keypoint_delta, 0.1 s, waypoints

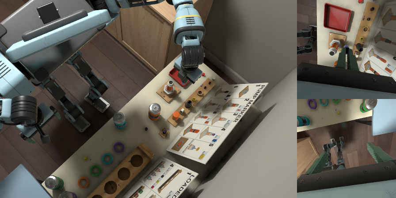R -336 1047 273, 0 100 0, -67 0 -74, 110. L 196 1174 529, 1 100 -1, 72 -1 -70, 7. Base. Camera 1328, 3 94 35, 100 -3 0

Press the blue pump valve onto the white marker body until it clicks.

R500500500 L481498498493500505503500496 B500500500
